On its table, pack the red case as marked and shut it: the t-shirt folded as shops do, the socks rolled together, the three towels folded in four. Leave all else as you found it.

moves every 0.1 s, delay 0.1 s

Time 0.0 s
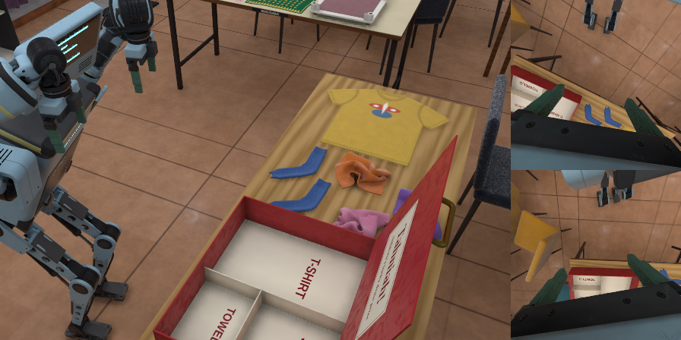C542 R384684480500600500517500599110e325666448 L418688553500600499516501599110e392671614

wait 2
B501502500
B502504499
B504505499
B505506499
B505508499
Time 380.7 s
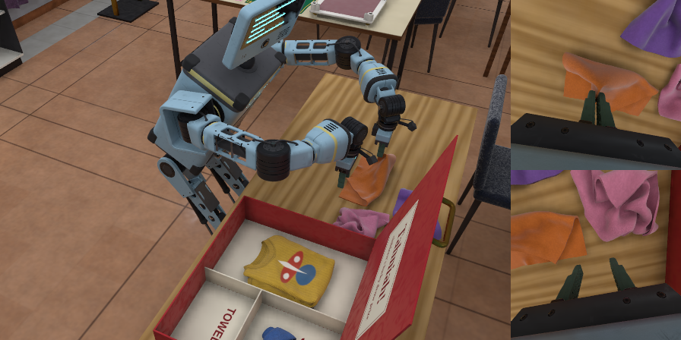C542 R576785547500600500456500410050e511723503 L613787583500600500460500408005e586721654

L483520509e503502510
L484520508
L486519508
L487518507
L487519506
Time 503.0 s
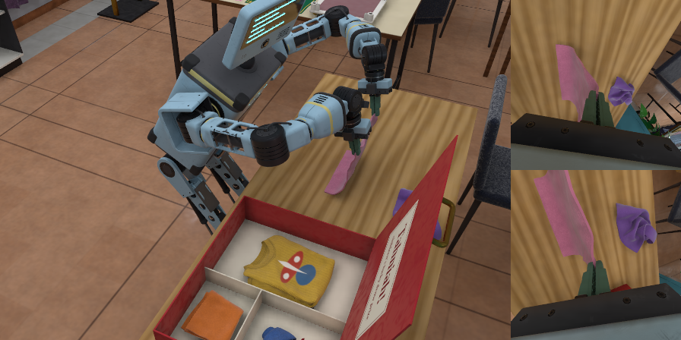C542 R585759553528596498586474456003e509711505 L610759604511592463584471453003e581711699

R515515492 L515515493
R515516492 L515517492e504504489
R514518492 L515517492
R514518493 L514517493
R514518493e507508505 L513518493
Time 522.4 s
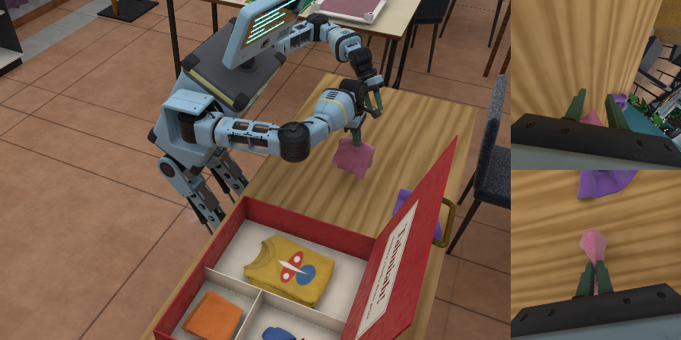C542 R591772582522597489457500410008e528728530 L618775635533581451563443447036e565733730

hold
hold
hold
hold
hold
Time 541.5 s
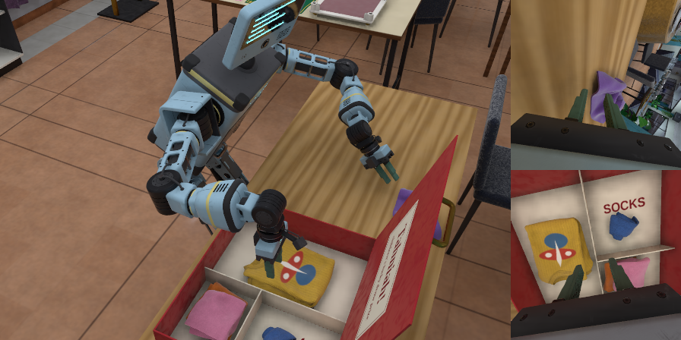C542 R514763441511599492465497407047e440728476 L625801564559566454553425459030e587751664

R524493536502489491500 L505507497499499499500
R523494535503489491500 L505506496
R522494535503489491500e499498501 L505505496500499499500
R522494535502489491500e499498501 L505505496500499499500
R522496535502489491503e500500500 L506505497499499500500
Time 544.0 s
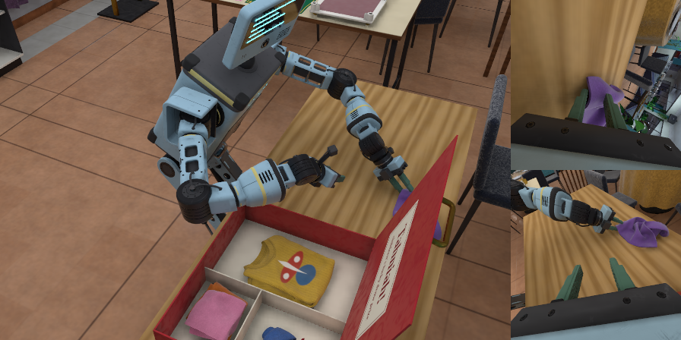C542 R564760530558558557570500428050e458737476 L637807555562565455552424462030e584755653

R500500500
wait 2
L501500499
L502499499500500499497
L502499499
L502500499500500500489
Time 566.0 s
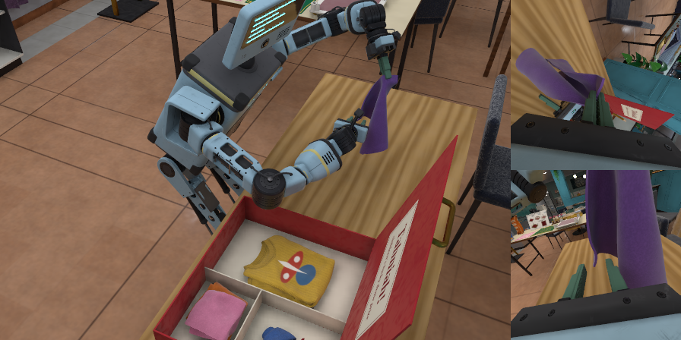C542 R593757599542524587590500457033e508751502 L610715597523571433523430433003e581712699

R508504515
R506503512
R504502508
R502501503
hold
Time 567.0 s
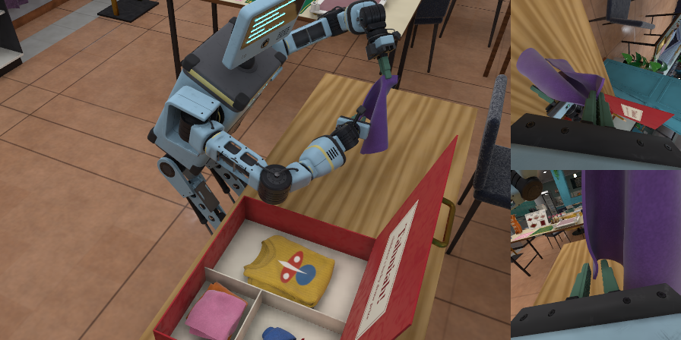C542 R596759606542524587590500457020e513752507 L610715597523571433523429433003e581712699

R500500500500500500489
hold
R500500500500500500495
hold
hold
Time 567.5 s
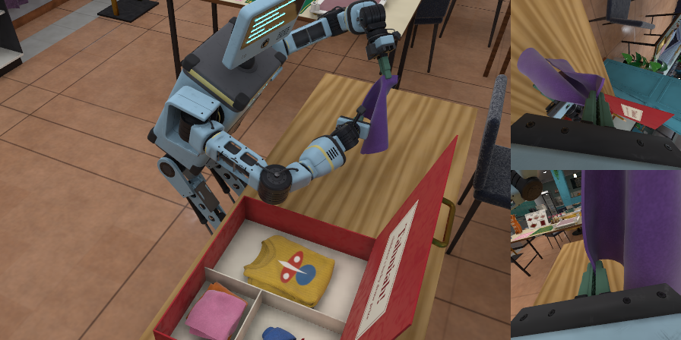C542 R596759606542524587590500457003e513752507 L610715597523571433523429433003e581712699

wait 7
R498499496498501501500 L499500501500499501500
R495497492496501502500 L499500502501498502500
R492494487494501502500 L498500504501497502500
R489493484491502502500 L497501506501496503500
R488493483490502503500 L496501507502495504500
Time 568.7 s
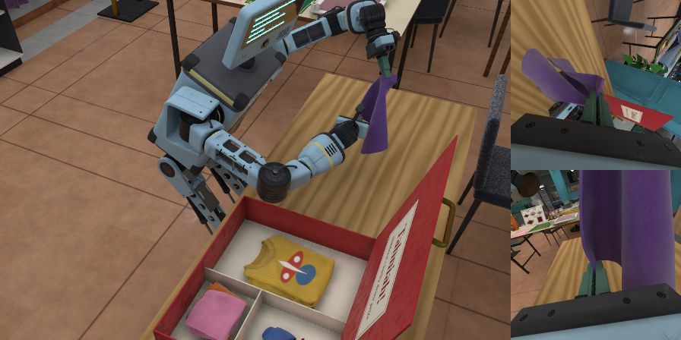C542 R594758602543530585590499456003e512746504 L610715598523572434527431433003e581712700

R489493483490502503500e491465489 L496502507502495504500
R489493483490502503500 L496503506502495504500
R489492483490502503500 L496503506502495504500
R489493484490502503500 L495503506502495504500
R490493485490502503500 L495503505501495504500
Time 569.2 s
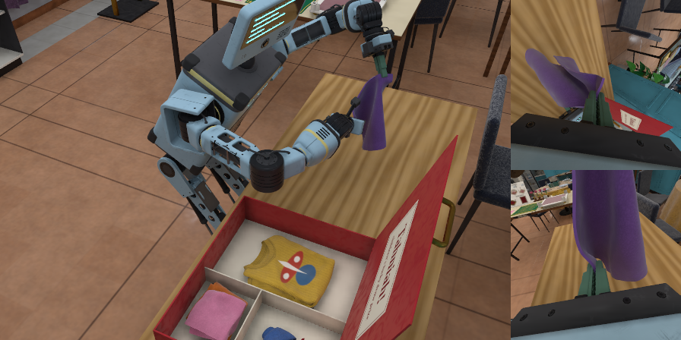C542 R588754593544547576588494453003e506728498 L608716601524576439538435434003e580711701

R490493486490502503500 L495503505501495504500
R490493485490502503500 L495503505502495504500
R489493485490502502500 L494503505502496504500
R490492486490502502500 L494504504502496504500
R490492486490502503500 L494505505502495504500
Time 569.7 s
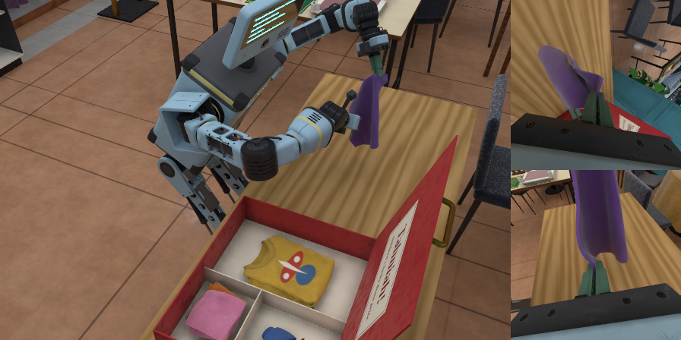C542 R582750585544562564586489451003e501715496 L605718604523579443548440436003e580710702

R490492486490502503500 L494505505501495504500
R490492487490501503500e491479502 L493505505501495503500
R490493487490501503500 L493506505502495503500
R490493488490502503500 L494507505502495504500
R491494488490502502500 L493507504501496504500
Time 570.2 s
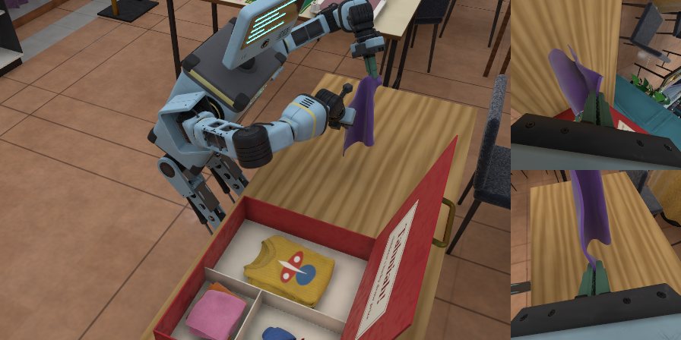C542 R577746577543576550586484451003e496704496 L601721607523582448558445440003e579710704

R492495489490502502500 L493508504501496504500
R493495491490502503500 L493508504502495504500
R494496492490502503500 L493508504502495504500
R494497492490502502500 L494509504502495504500
R494497492491502502500 L494510503502495504500
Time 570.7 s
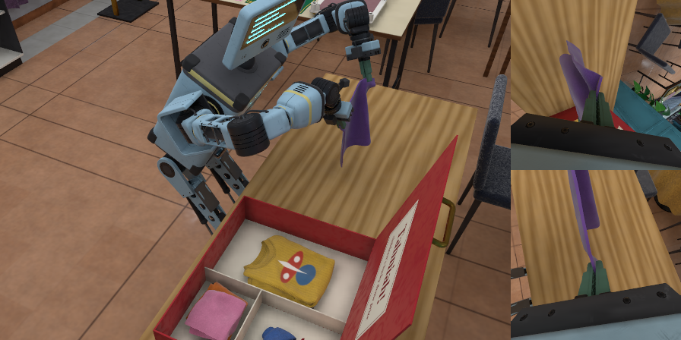C542 R572743571541585533585478451003e494696499 L597725609522585452567451444003e579711705

R494498493491502503500 L494510503501495504500
R495498494490502503500 L494511503501496504500e498499504
R495498494489502502500e505495507 L494513504502496504500e499500504
R495498494490502502500e506498506 L494513504502495504500
R496499494490502503500e507498507 L494514503502495504500
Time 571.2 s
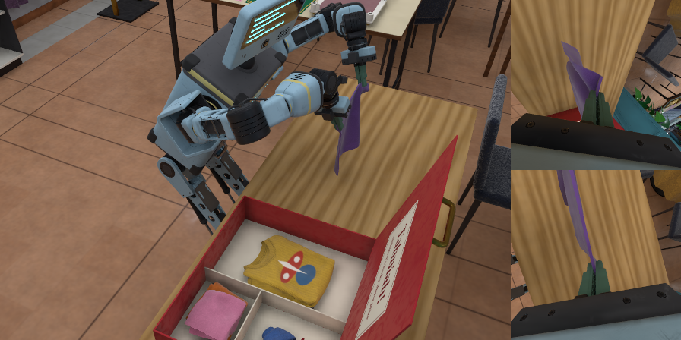C542 R569742567538591515584473453003e494691503 L594731611519588456575458449003e578711706

R496499495490502503500e508498508 L494514503501495504500
R496499497490502503500e507497508 L494514503501495504500
R497499497492501502500e506498507 L496512503501496503500
R499499498495501501500 L497508502501498502500
R499500499497501501500 L498504501501499501500
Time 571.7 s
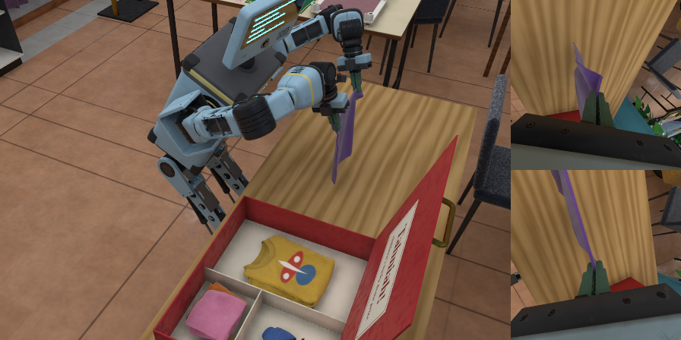C542 R567742565534594497584468455003e498690507 L591739612517590459582464455003e578713707

hold
hold
hold
hold
hold
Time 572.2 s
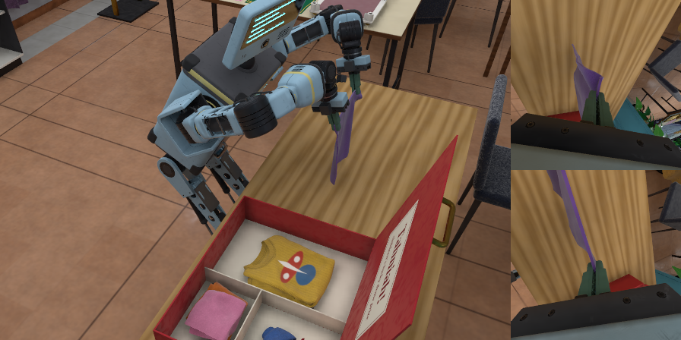C542 R567742565533594494583468455003e499689508 L590740612517590460582465455003e578713707

hold
hold
hold
hold
hold
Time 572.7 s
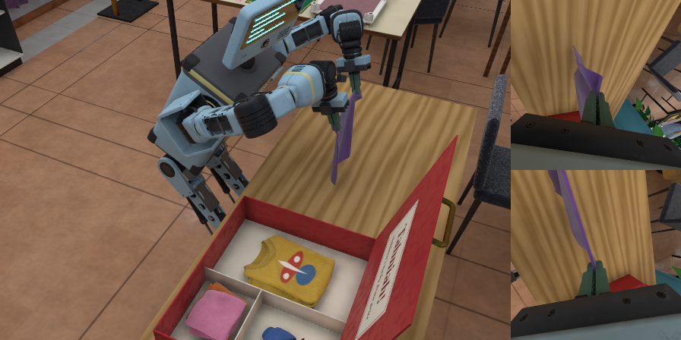C542 R567742565533594495584468455003e499689508 L590740612517590460582465455003e578713707

hold
hold
hold
hold
hold
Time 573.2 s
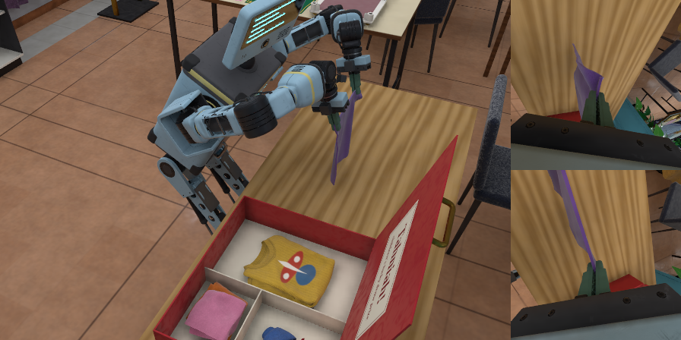C542 R567742565533594495583468455003e499689508 L590740612517590460582465455003e578713707

hold
hold
hold
hold
hold
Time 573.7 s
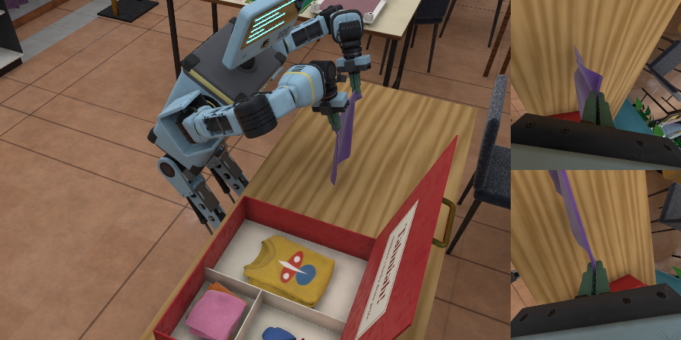C542 R567742565533594495583468455003e499689508 L590740612517590460582465455003e578713707

hold
hold
hold
hold
hold
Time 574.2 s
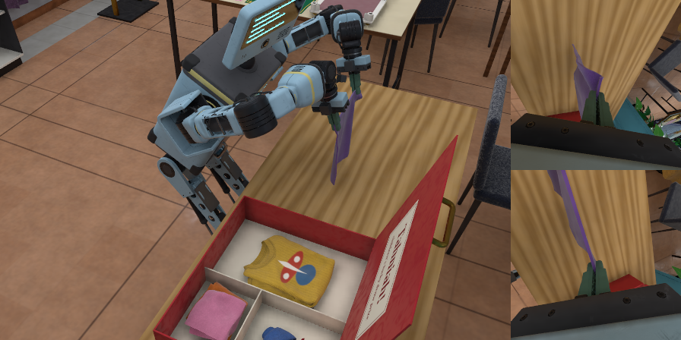C542 R567742565533594495583468455003e499689508 L590740612517590460582465455003e578713707

hold
R501505499500499500500 L501505499500500501500
R503510498501499500500 L503510498
R507514496501499501500 L507514497501500502500
R511516494 L511516495
R515516493501500501500 L514516493501501501500
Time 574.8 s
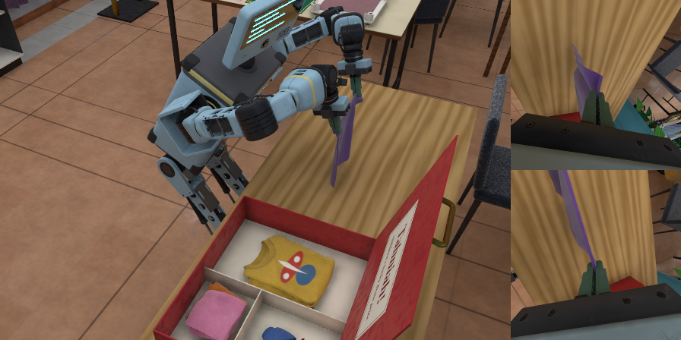C542 R569745564532595496584469456003e500691507 L592743611515591461583467455003e579715707

R517514492501500501500 L517514491501501501500
R518511490 L519510490501500501500
R519509489500500501500 L519509490
R520508489 L519508490500500501500
R520508490 L520508491
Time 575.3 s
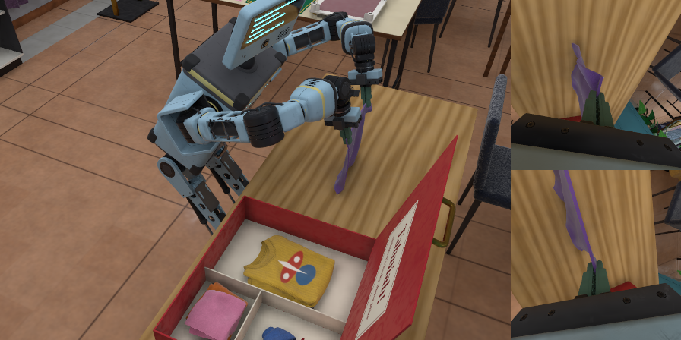C542 R578753560530595497585472456003e505697508 L601750607513592462583469454003e582718701

R519509491501499500500 L519509491501500501500e504501488
R518510490 L519510491e504501487
R518511490500500501500 L518511490e504502487
R517512491500500501500 L517513491
R517513492 L517513492500500501500
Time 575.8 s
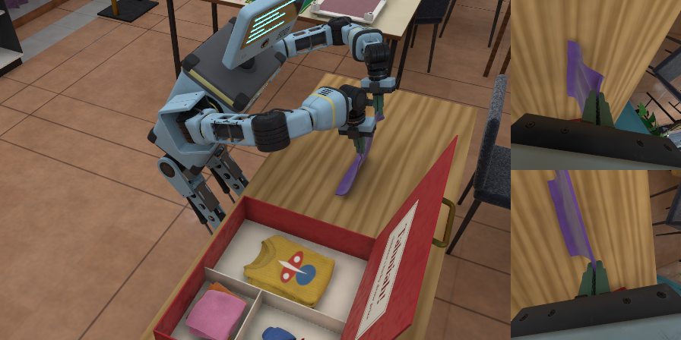C542 R589758554529596498586473456003e510703510 L612756601511592463583471453003e585720694

R516515491 L516515492
R515515491500500500500 L515515492
R514516492 L515516493
R514516493 L514517493
R514517493 L514517493
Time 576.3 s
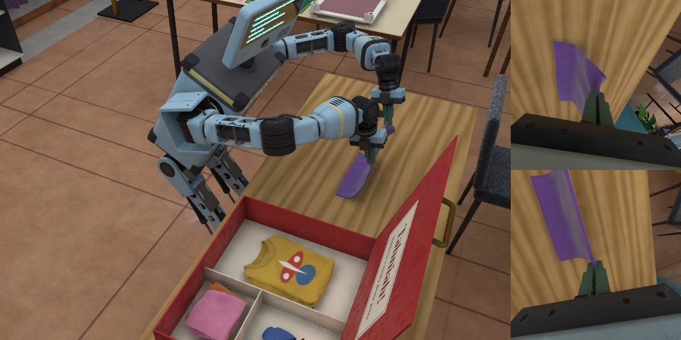C542 R598766550528596498586474456003e515709512 L621764597510592463584472453003e587724688

R514517493 L513518493
R513518493 L513518493
R513518493 L513518494
R513518493 L514517494500500499500
R513518493499500499500 L514517493
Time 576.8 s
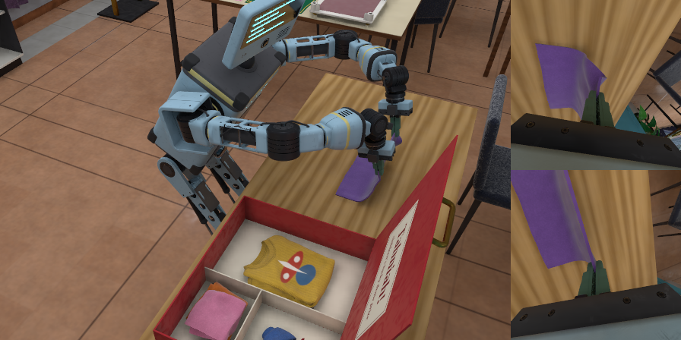C542 R606776546528596498586474456003e519717516 L628774594510592463584472453003e588729682

R513518493 L513518493
R513518493500500499500 L512519494
R512517493 L512518494499499499500
R509514495 L509514496
R506510497499500499500 L506509497
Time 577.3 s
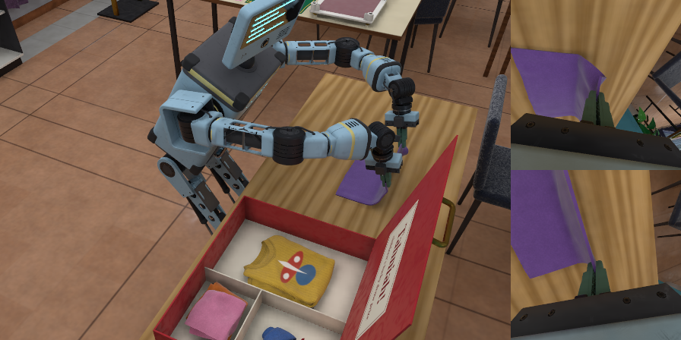C542 R613786543529596498586473456003e523725520 L636784590512592462583470453003e589734676

R503505498 L503504499
hold
hold
hold
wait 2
R497498502 L497498502
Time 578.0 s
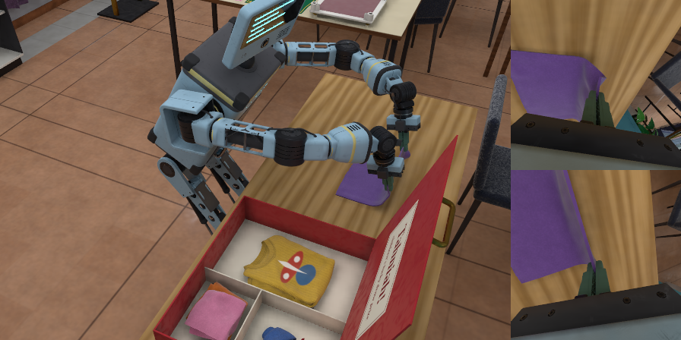C542 R615789542530595497585472456003e524727522 L637787589512592462583470454003e589735675

R493496504500500499500 L493497504500500499500
R489494506499500498500 L488495506499500498500
R484494508498501498500 L484494508
R482496510498501498500 L483495509499499499500
R483497509499500498500e491487489 L483497509499499498500e498495519
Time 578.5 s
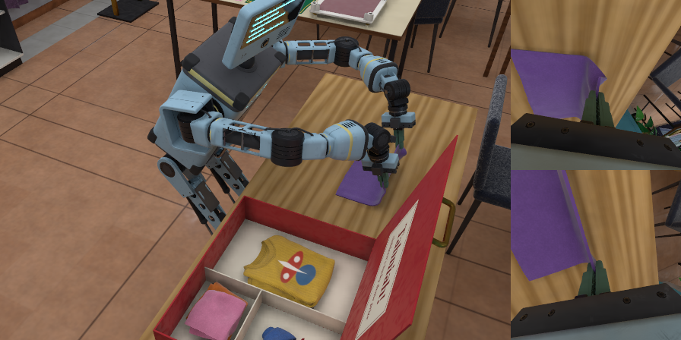C542 R610787545532595496584470456003e521723517 L632785592514591461583468454003e588734681

R484500508499500498500 L483500509498499498500e497496521
R483502508499500498500 L483502509498500498500
R483504509499500497500 L482504509498500498500
R484505508498501497500 L482506509498499498500
R484506508498501498500 L483507509499499498500
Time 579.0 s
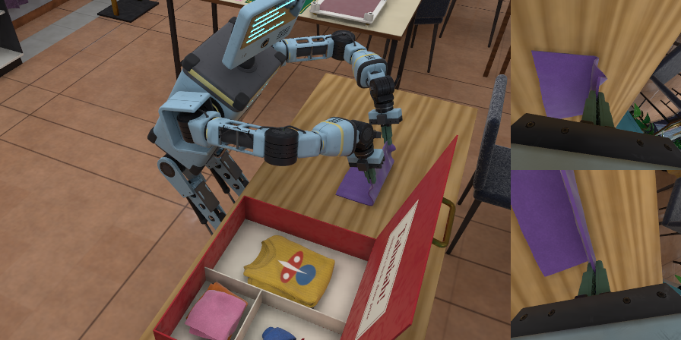C542 R600787550537593494583465456003e516718511 L623785596519589459582462456003e587733691

R485507508499500498500 L484508508499499498500
R485508507499500497500 L485509508498499498500
R486510507498500497500 L486511508498499498500
R487511507498500497500 L486512507498499498500
R487513506499501498500 L487514507498499498500
